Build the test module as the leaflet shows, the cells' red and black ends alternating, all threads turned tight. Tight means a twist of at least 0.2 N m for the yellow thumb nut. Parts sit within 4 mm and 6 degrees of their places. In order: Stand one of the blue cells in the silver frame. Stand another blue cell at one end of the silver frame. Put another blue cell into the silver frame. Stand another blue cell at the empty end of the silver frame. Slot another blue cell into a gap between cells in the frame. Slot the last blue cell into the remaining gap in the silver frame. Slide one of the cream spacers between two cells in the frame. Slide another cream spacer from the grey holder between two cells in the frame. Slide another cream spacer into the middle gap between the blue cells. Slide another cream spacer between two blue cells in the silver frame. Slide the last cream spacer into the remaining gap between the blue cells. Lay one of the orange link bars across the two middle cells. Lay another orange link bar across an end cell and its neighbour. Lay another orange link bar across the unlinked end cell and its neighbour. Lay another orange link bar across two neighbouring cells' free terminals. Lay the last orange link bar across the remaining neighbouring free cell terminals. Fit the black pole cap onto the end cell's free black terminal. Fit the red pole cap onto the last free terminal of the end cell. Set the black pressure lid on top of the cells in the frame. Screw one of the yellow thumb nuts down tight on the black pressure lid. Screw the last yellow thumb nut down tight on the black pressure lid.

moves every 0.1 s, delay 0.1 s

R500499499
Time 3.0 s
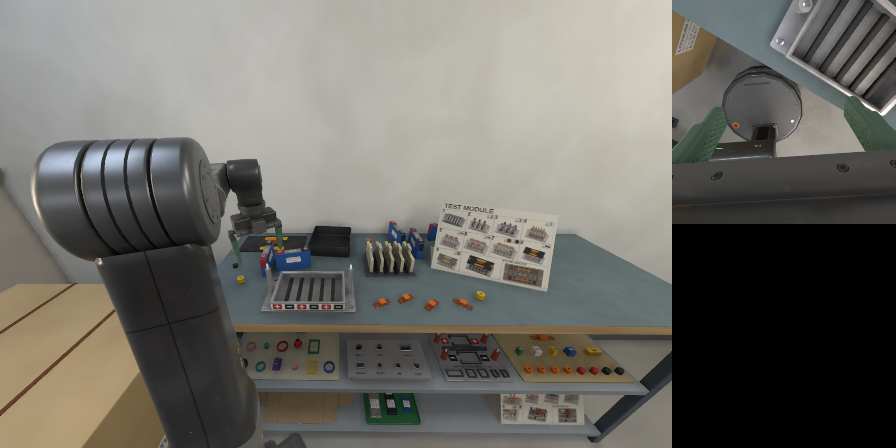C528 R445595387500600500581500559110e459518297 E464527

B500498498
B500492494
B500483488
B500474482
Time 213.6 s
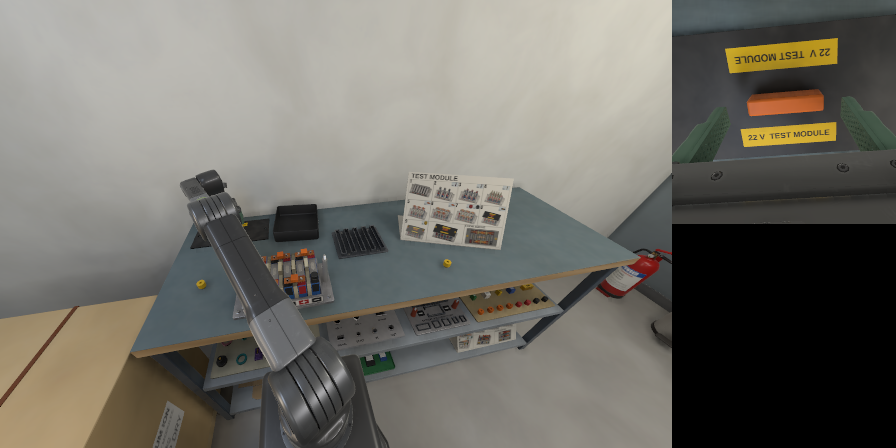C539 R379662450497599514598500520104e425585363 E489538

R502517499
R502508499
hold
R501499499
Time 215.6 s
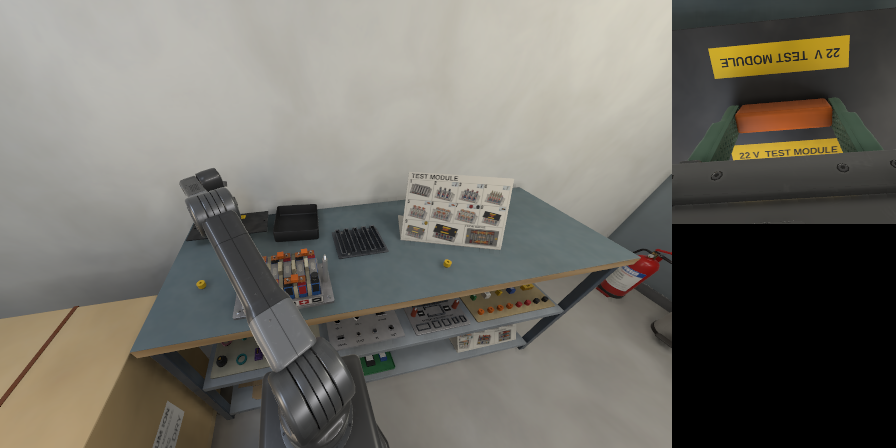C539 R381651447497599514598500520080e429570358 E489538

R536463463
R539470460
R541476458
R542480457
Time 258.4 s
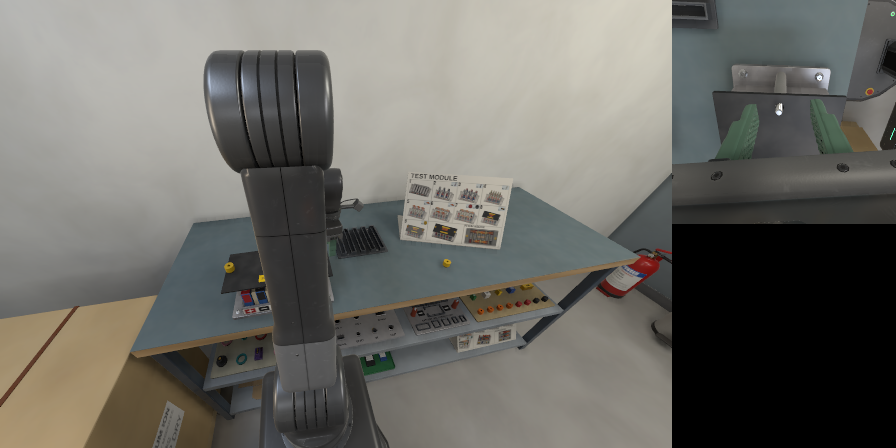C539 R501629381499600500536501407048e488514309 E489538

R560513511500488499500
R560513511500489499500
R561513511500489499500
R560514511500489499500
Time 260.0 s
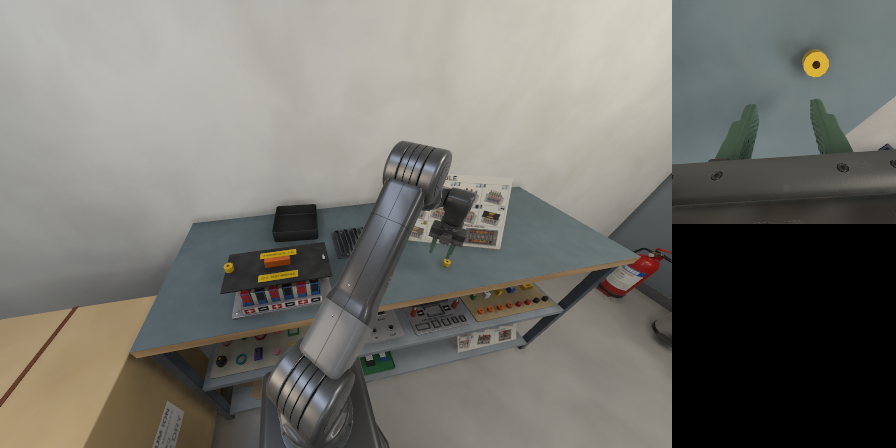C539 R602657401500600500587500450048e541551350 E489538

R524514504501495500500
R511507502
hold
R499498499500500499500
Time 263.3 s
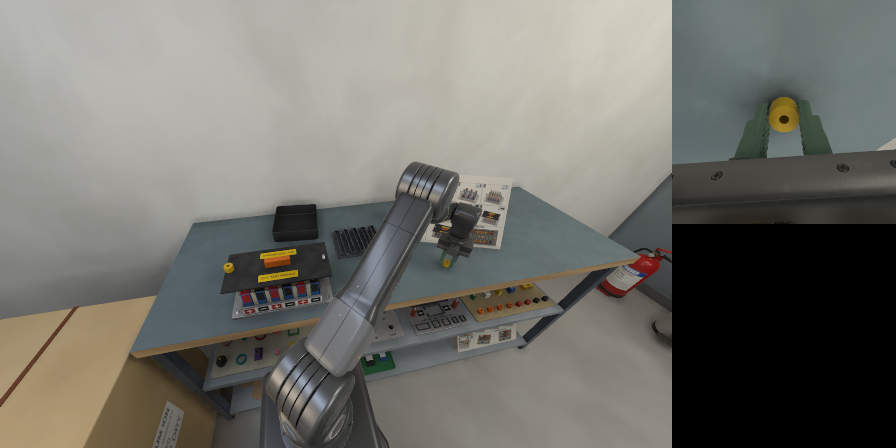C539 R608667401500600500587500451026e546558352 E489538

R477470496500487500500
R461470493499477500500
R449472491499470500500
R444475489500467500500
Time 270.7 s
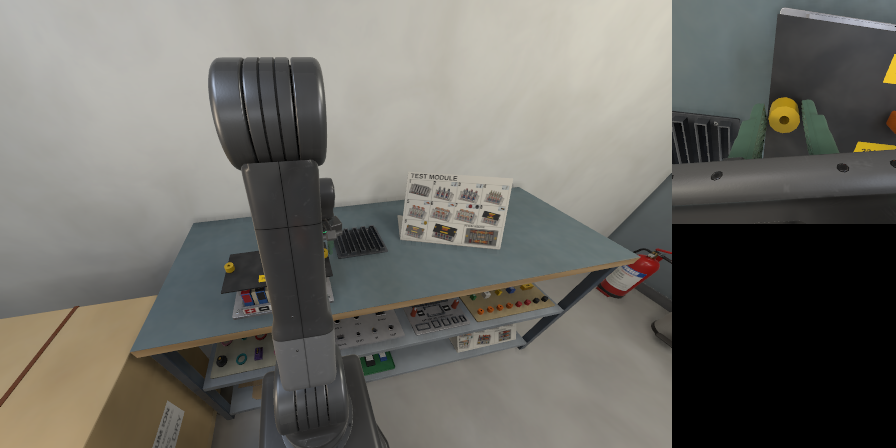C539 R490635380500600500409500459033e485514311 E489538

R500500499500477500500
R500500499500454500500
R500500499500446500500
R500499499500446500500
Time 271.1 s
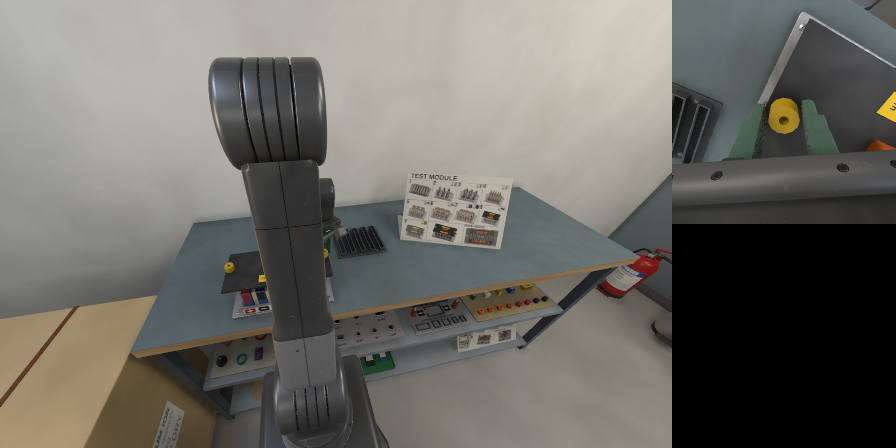C539 R490635380500600500443500418033e485515311 E489538

R500499499500445500500
R500500500500445500500
R500500500500445500500
R500500499500445499500
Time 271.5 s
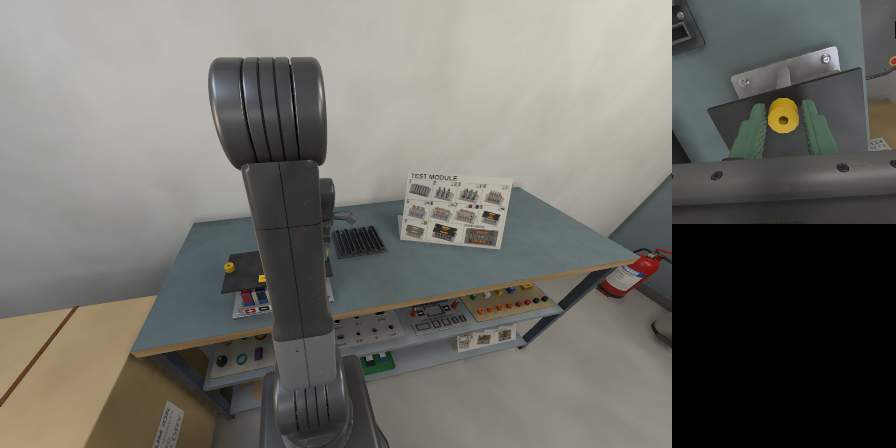C539 R490635380500600500522500402033e485515311 E489538

R500499499500445499500
R500499499500445500500
R500500499499445500500
R500500499499445500500
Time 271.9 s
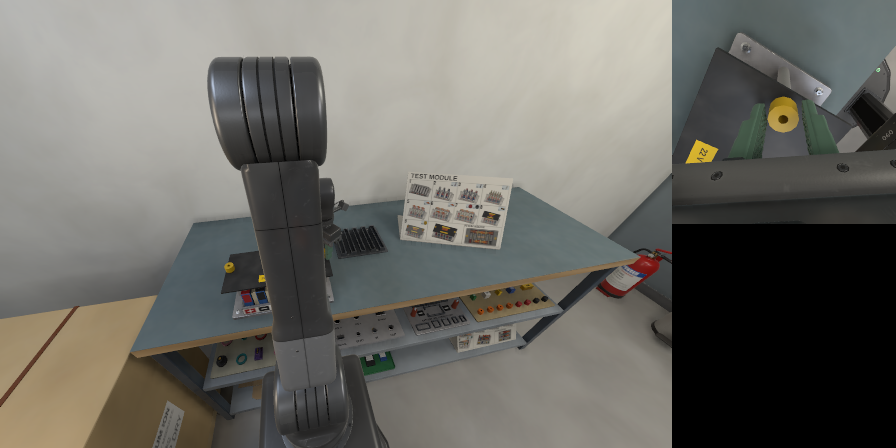C539 R490635380501600500587500450033e485514311 E489538

R500500500500445500500
R500499499500445500500
R500499499500445500500
R500500499500446500500
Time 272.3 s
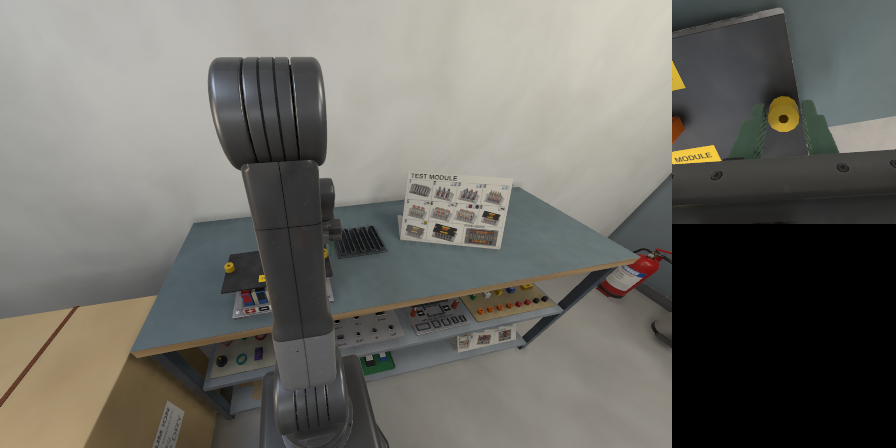C539 R490635380500600500595500530033e485514311 E489538

R500500499500446500500
R500500500500445499500
R500499500500445499500
R500500499500445500500
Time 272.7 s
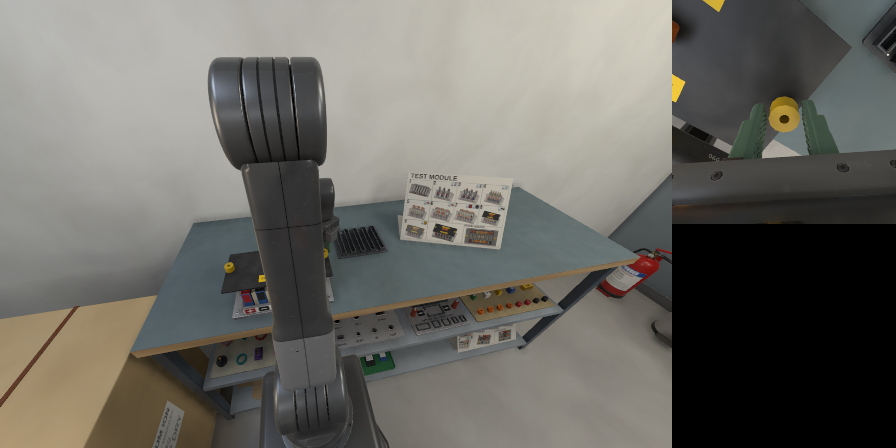C539 R490635380501600500543500590033e485514311 E489538

R500500499500445500500
R500499499500445500500
R500499500500445500500
R500500500500445500500
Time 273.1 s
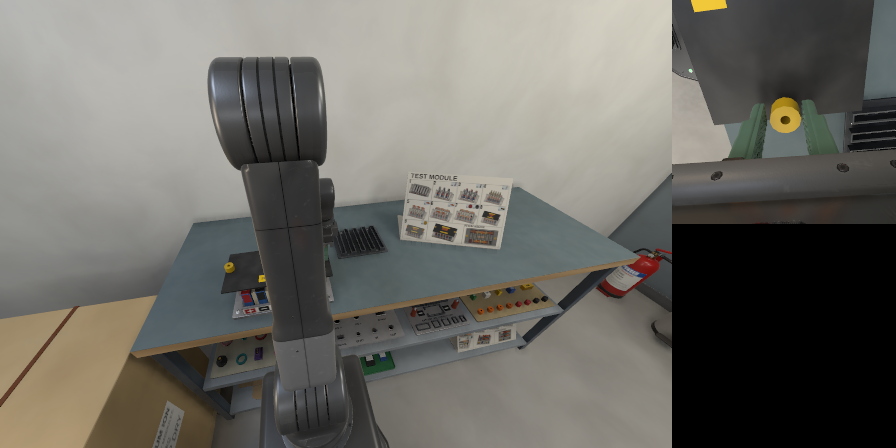C539 R490635380500600500462500593033e485514311 E489538

R500500499500445499500
R500499499500445499485
R500499499500445500500
R500500500500449500500
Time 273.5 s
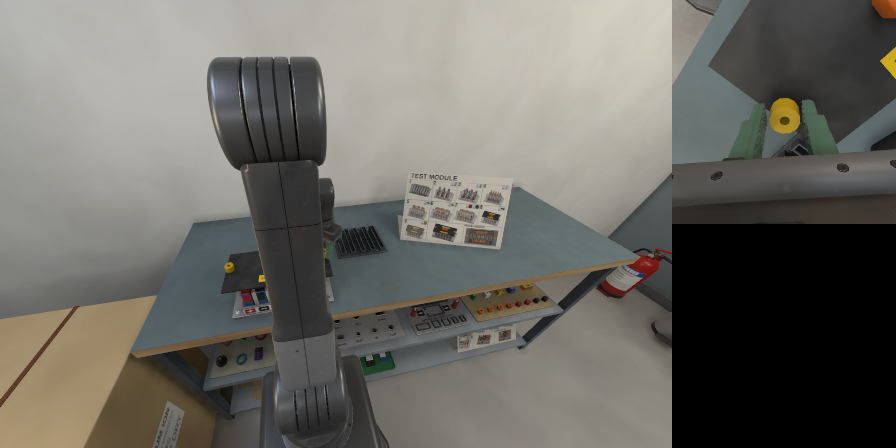C539 R490635380501600500406501535033e485514311 E489538

R500500500500468500500
R500500499500493500500
R500500499500522500500
R500500499500544500500
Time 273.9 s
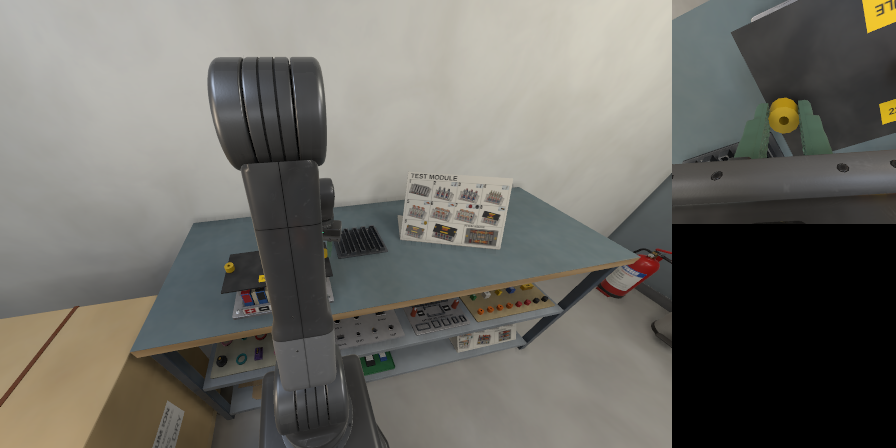C539 R490635380501600500402501522026e485514311 E489538

R500500499500553500491
R500500499500554500500
R500500499500555500500
R500500499501555500500
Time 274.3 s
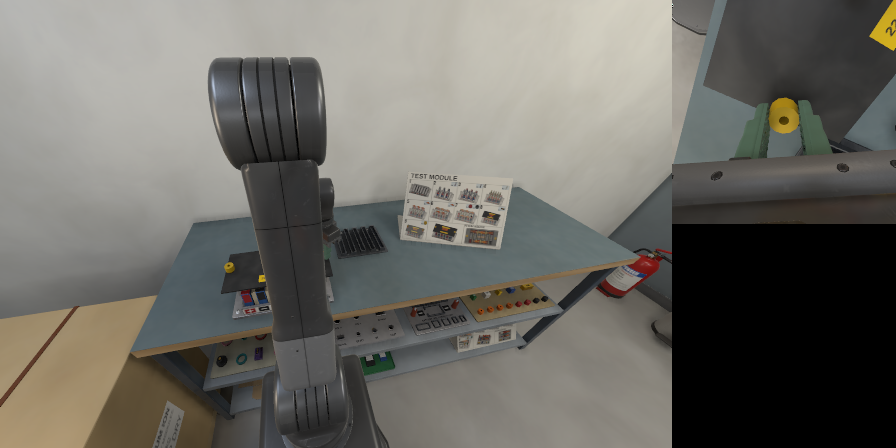C539 R490635380501600500448501586026e485515311 E489538

R500500499501555500500
R500500499501555500500
R500500499501555500500
R501500499501555500500
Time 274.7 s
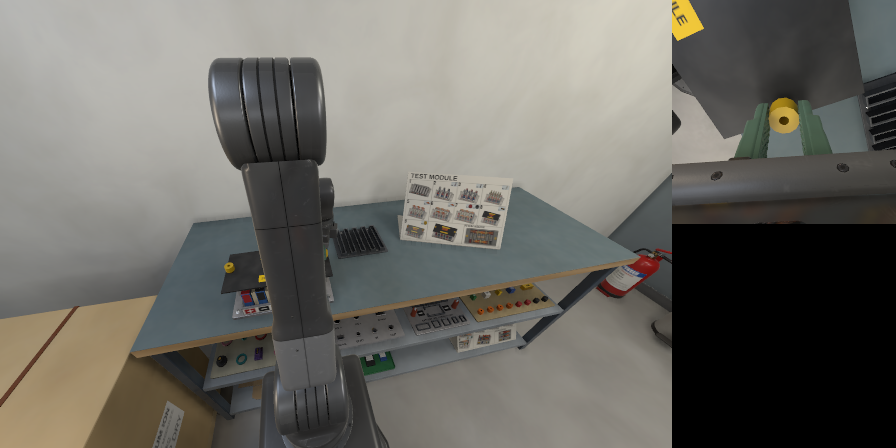C539 R490635380501600499528500596026e485515312 E489538

R501500498501555500500
R500500498501555500500
R500500498501555500500
R500500498501555500500
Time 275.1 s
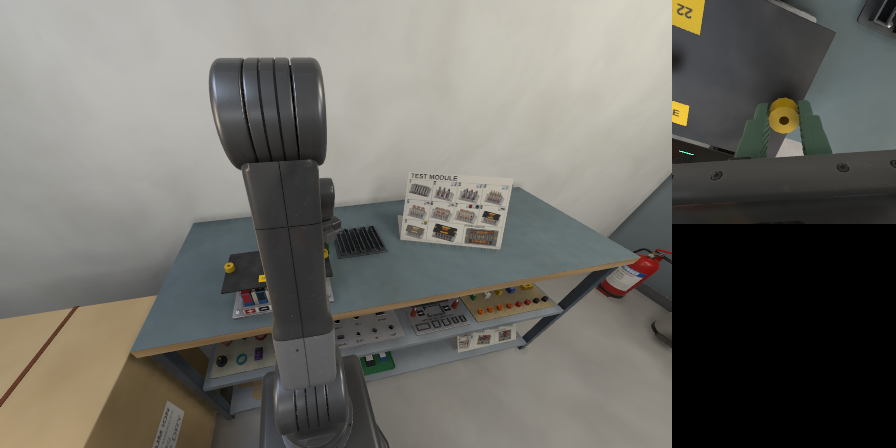C539 R490635380500600499590500544026e485515311 E489538

R500500498501555500500
R500500498501555500500
R500500498501555500500
R500500498500555500500
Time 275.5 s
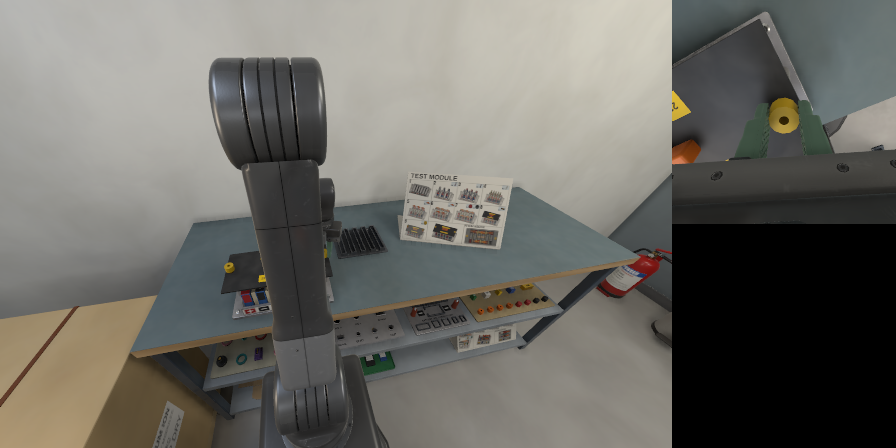C539 R490635380500600500593500464026e485515311 E489538

R500500498500555500500
R500500498500555500500
R500500498500555500500
R500500498500555500500
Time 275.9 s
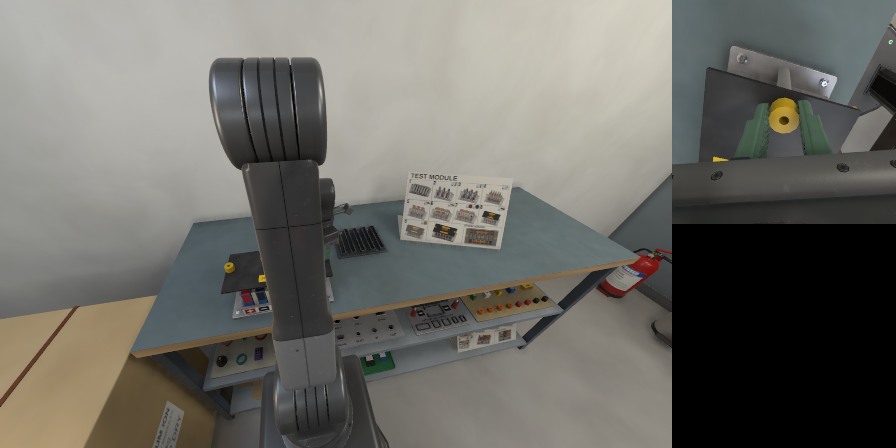C539 R490635380500600500536500407026e485515311 E489538

R500500498500555500500
R500500498500555500500
R500500499500555500500
R500500499500555500510
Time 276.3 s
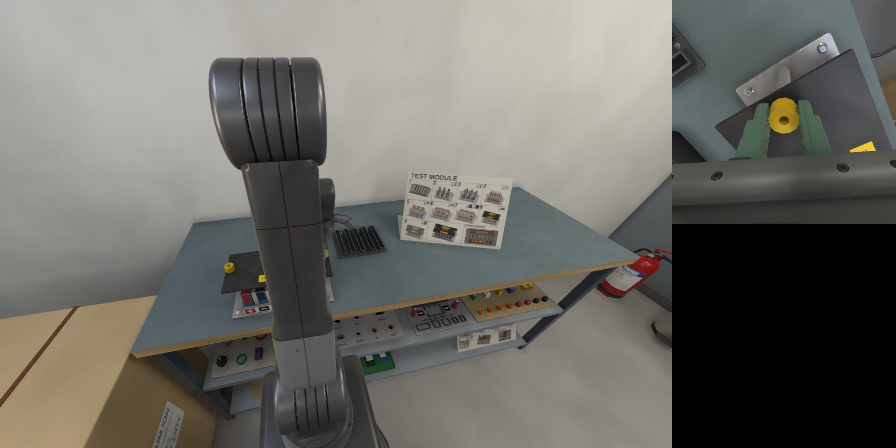C539 R490635380500600500456500410026e485515312 E489538

R500500499500555500507
R500500499500551500500
R500500499500532499500
R500499499501512499500
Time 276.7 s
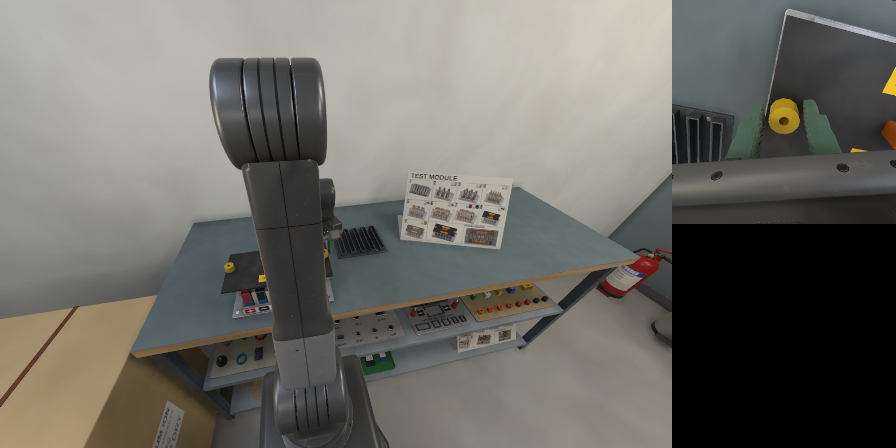C539 R490636380500600500409500458032e485515312 E489538

hold
hold
R500500500
hold
hold
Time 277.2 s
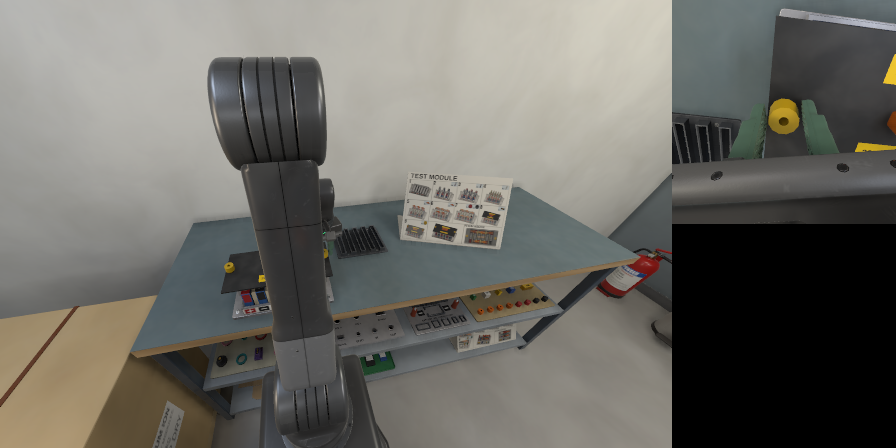C539 R490636380501600500408501460033e485514311 E489538

hold
R500499499499477500500
R500499499499454500500
R500500499500445500500
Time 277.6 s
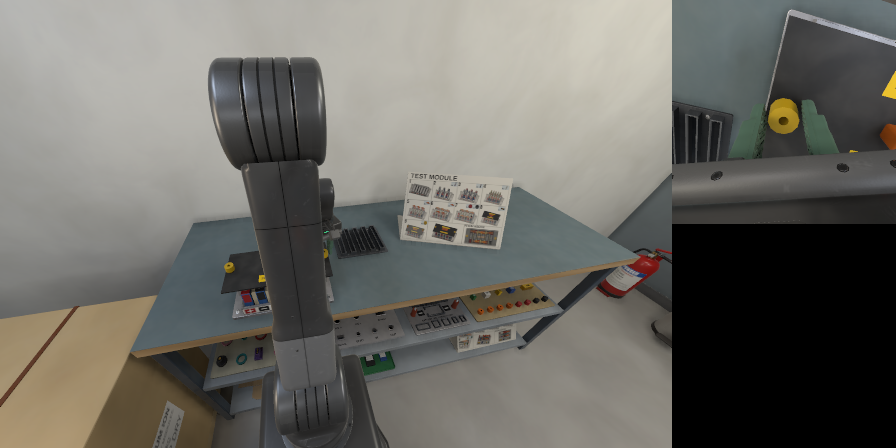C539 R490635380501600500427500432033e485515311 E489538

R500500499500445500500
R500499500500445500500
R500499500500445500500
R500500499500445500500
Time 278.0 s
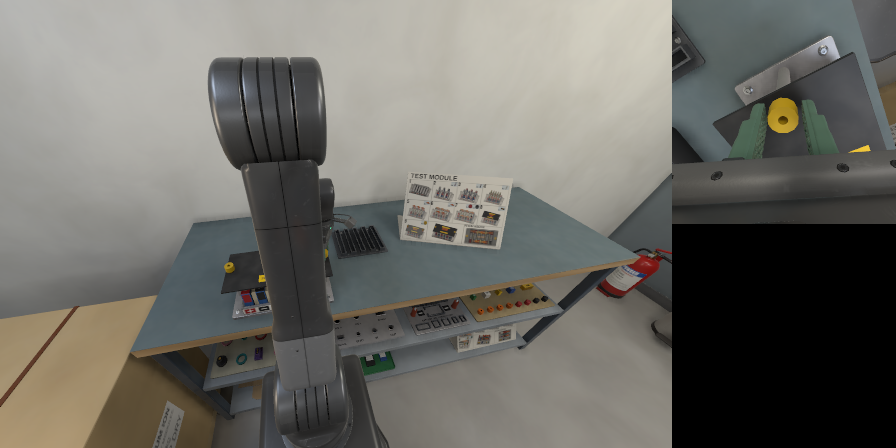C539 R490635380501600500501500400033e485514311 E489538

R500500499499445500500
R500499499499445500500
R500499500500445500500
R500500499500445500500
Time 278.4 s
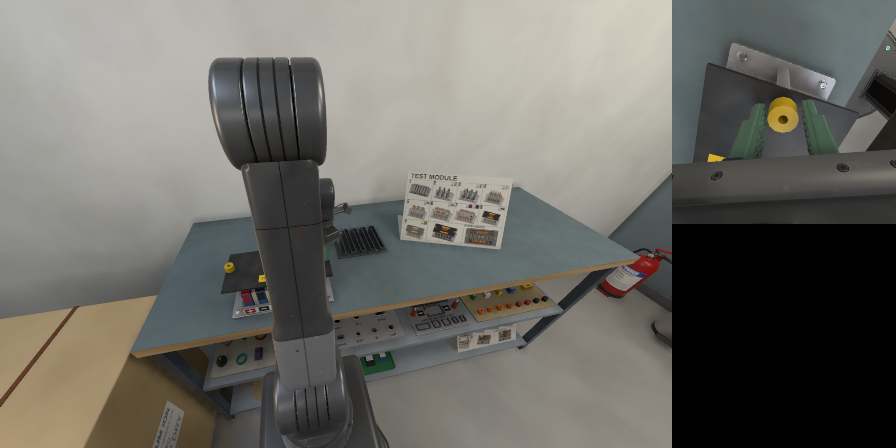C539 R490635380500600500574500433033e485515311 E489538

R500500499500445500500
R500499499500445500500
R500499499500445500500
R500500499500445499500
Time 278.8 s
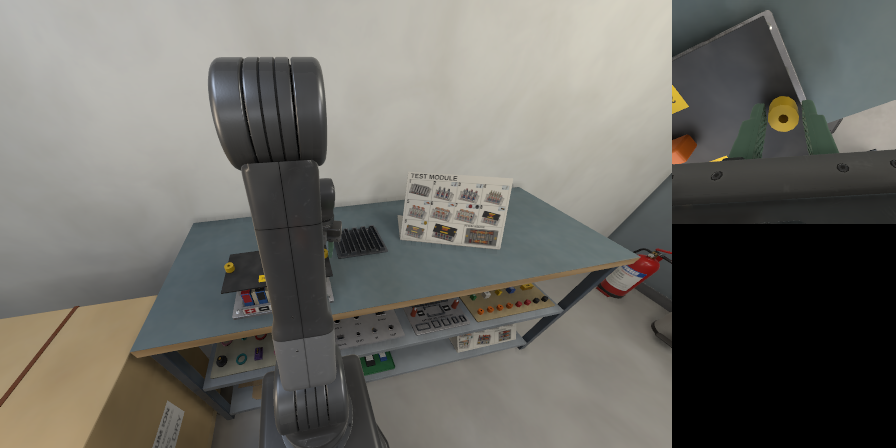C539 R490635380500600500600500510033e485514311 E489538

R500500500500445499500
R500499500500445500500
R500499500500445500500
R500500499500445500500
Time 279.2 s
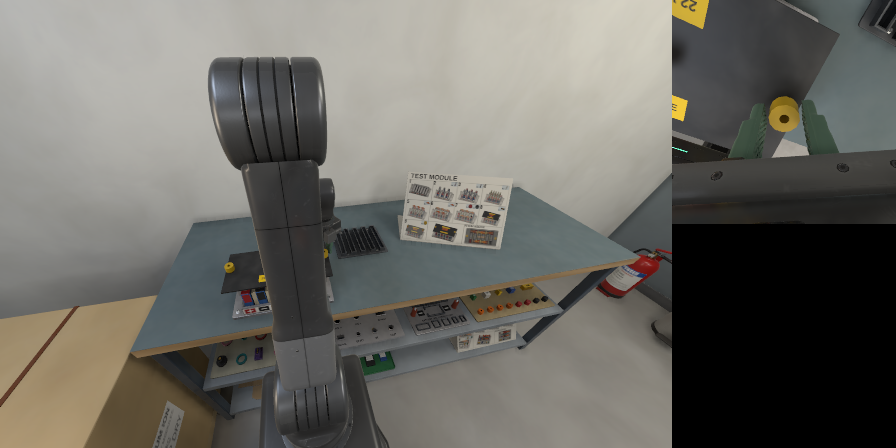C539 R490635380500600500560500580033e485514311 E489538

R500500499500445499500
R500499499500445499500
R500499499499445500500
R500499499499445500500
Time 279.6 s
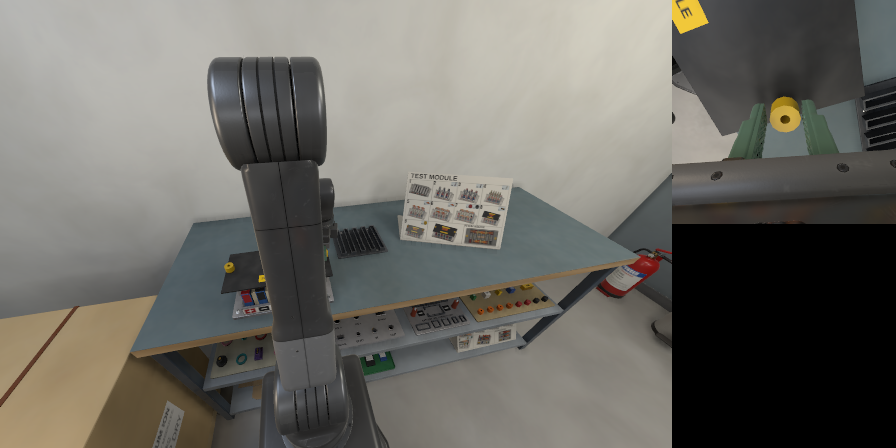C539 R490635380501600500482500598033e485514311 E489538

R500500500500445500500
R500500499500445500500
R500500499500445500485
R500499499500445500500
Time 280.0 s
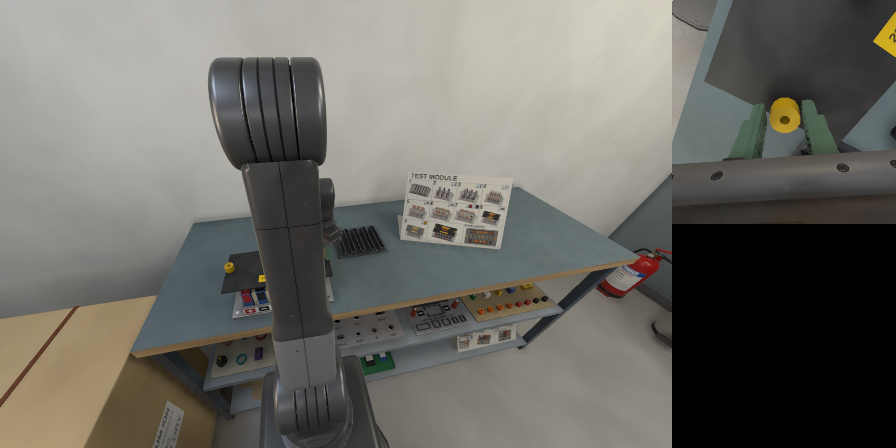C539 R490635380501600500415501553033e485515311 E489538

R500499500500449500500
R500499499500468500500
R500499499500492500500
R500499499500521500500
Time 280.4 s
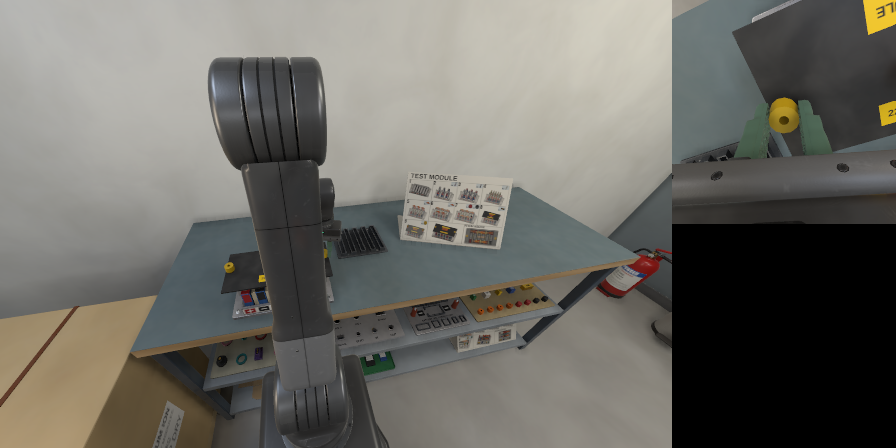C539 R490635380500600500400500508026e485514311 E489538

R500499499500544500500
R500499499500553500500
R500499499500554500500
R500499499500555500500
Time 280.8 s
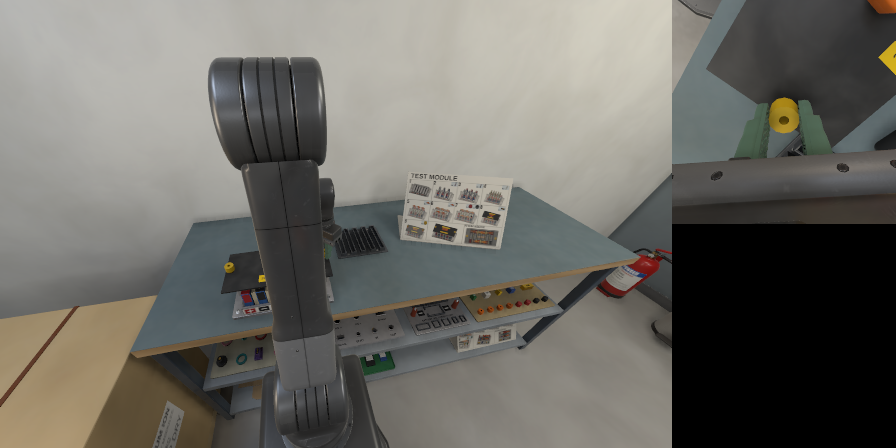C539 R490635380500600500431500572026e485515311 E489538

R501499499501555500500
R501499499501555500500
R501499499500555500500
R501499499500555500500
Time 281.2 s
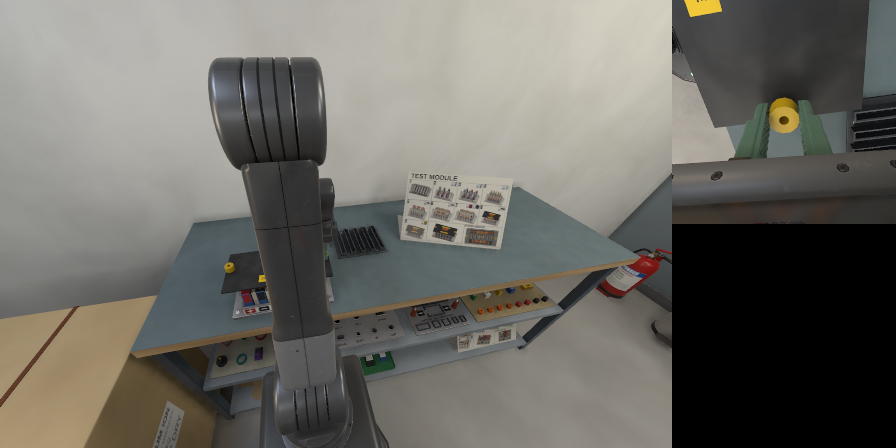C539 R490635380500600500506500600026e485515311 E489538

R501499498501555500500
R501499498501555500500
R501499498500555500500
R501500498500555500500
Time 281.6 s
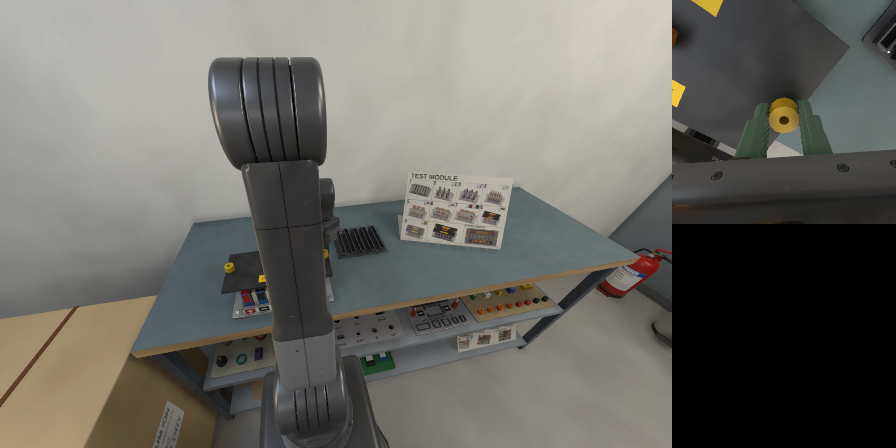C539 R490635380500600500578500563026e485515311 E489538

R500500498500555500500
R500500498500555500500
R500500498500555500500
R500500498500555500500
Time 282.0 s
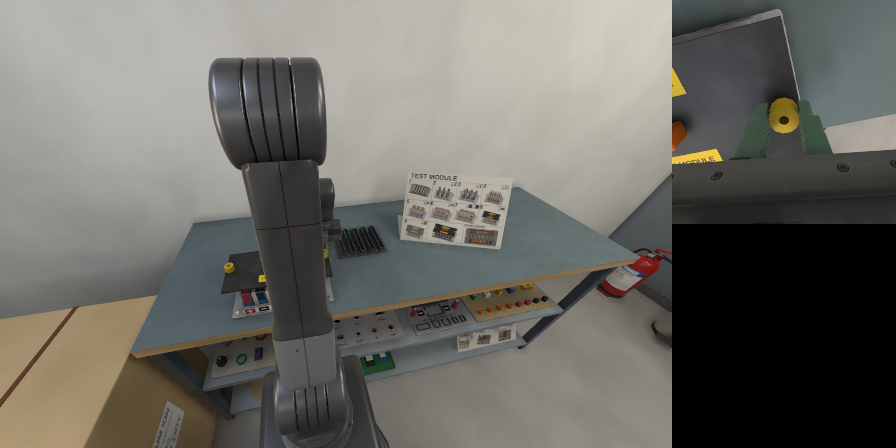C539 R490635380500600500599500485026e485515311 E489538

R500500498500555500500
R500500498500555500500
R500500498501555500500
R500500498501555500500
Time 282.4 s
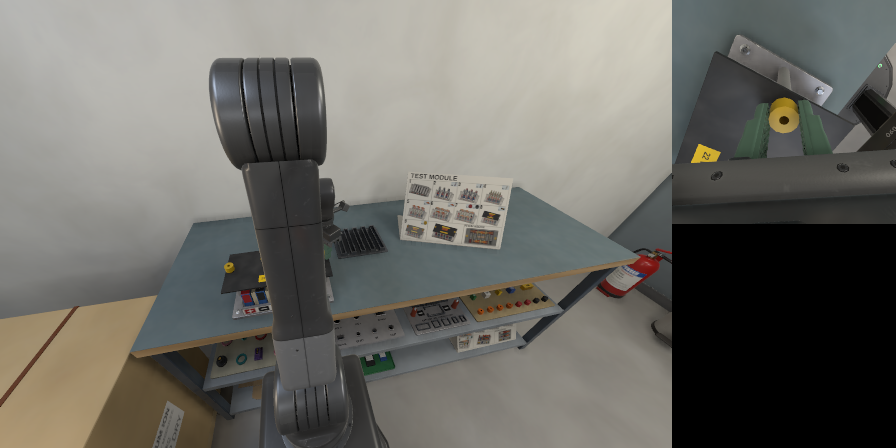C539 R490635380500600500556500417026e485515311 E489538

R500500498500555500500
R500500498500555500500
R499500498501555500500
R499500499501555500500
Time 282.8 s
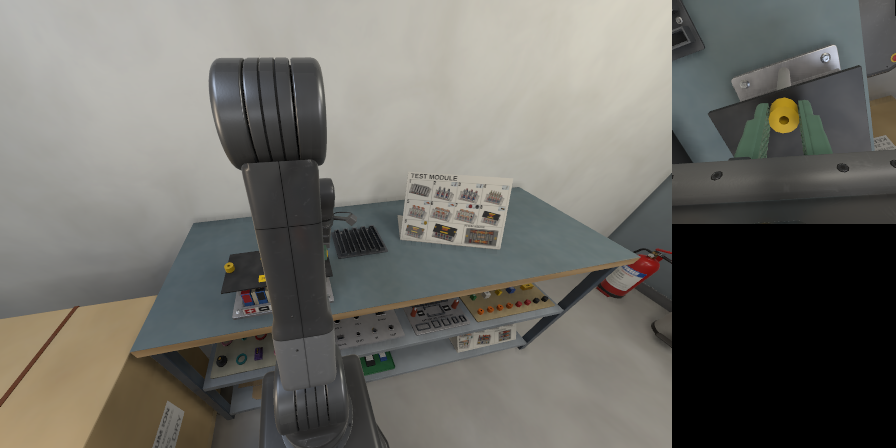C539 R490635380501600500477500403026e485515311 E489538

R499500499501555500510
R500500499501555500506
R500500499501552500500
R500500499501532500500
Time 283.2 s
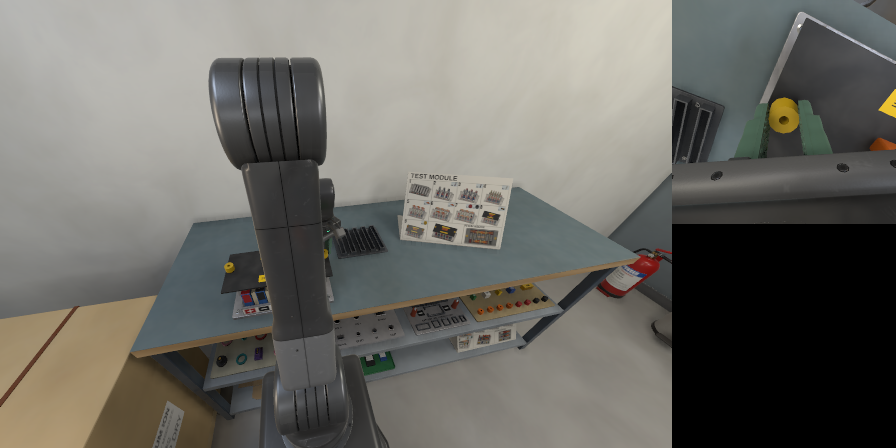C539 R490636380501600500414500450036e485515312 E489538

R500499499500511500500
R500499500500502500500
hold
hold
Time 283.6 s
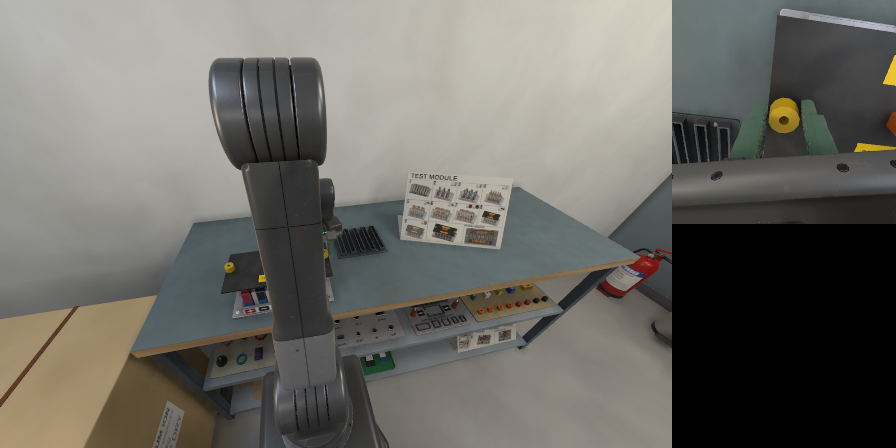C539 R490636380500600500409500459032e485515312 E489538

hold
R500499499500477500500
R500499499500454500500
R500500499500445500500
R500500499500445500500
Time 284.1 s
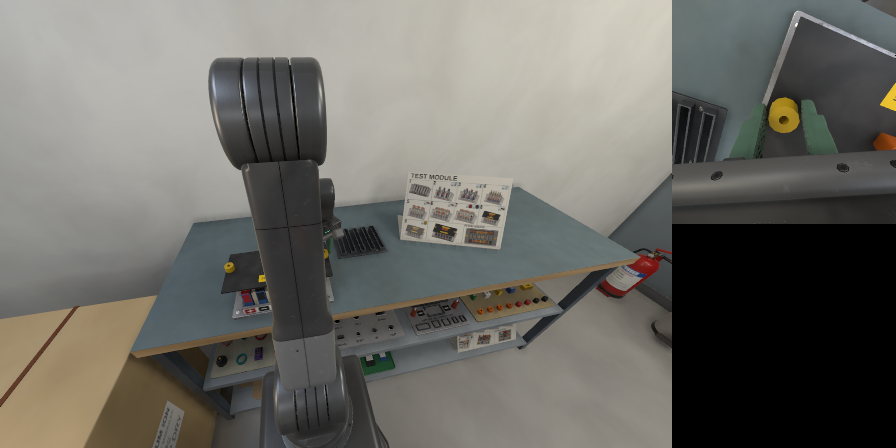C539 R490635380500600500435500424032e485515311 E489538

R500500499500445500500
R500499500500445500500
R500499500500445500500
R500500499500445500500
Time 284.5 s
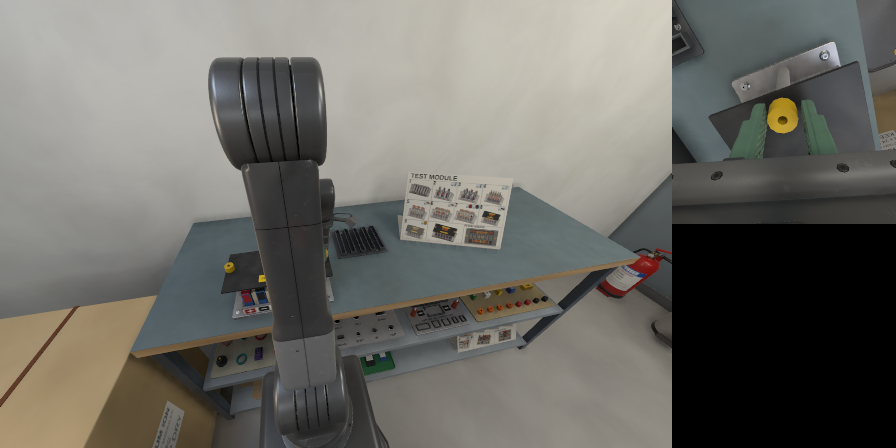C539 R490635380500600500512500401032e485515311 E489538

R500500499500445500500
R500500499500446499500
R500499499500446499500
R499499499499445500500
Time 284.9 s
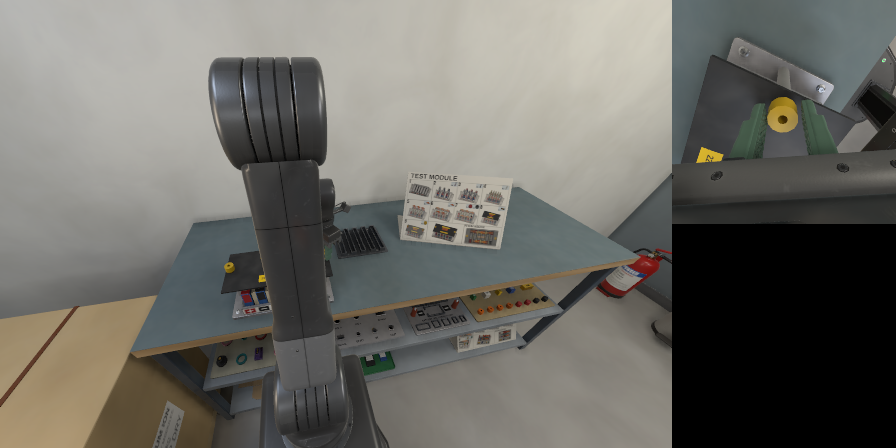C539 R490636380501600500581500441032e485514311 E489538

R500500500499445500500
R500500500500445500500
R500500499500445500500
R500499499500445500500
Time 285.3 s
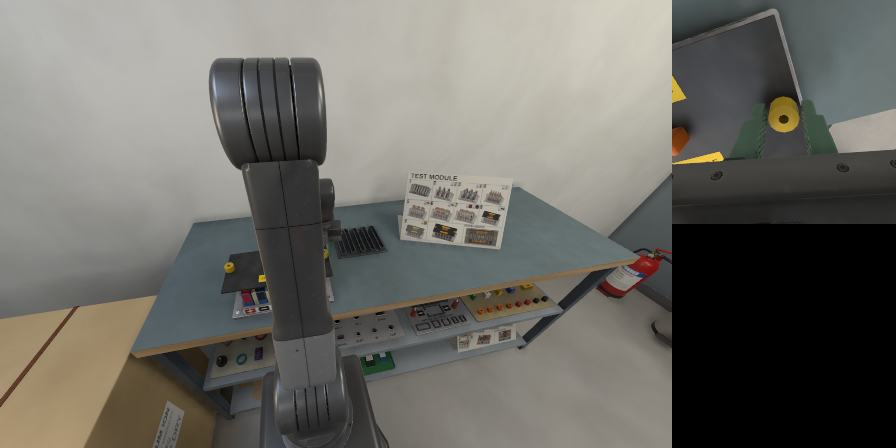C539 R490636380500600500598500520032e485515311 E489538

R500499499500445500500
R500500500500445500500
R500500499500445499500
R500500499500445499500
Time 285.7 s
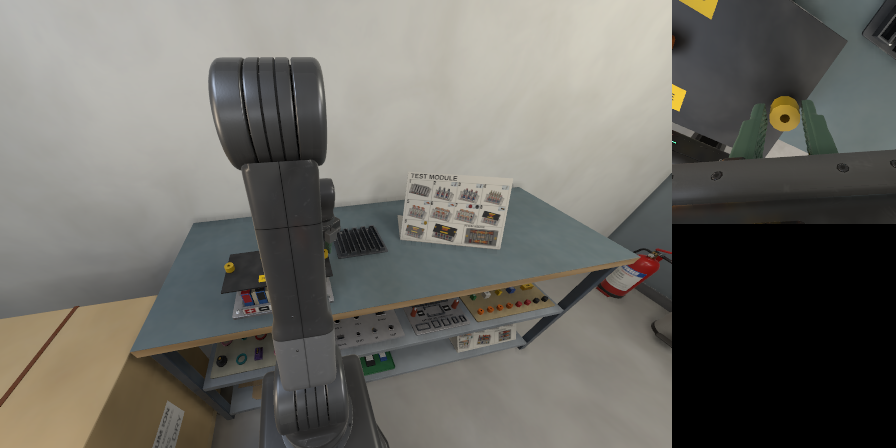C539 R490636380500600500551500586032e485515312 E489538

R500499499500445500500
R500499500500445500500
R500499500500446500500
R500500499500446500500
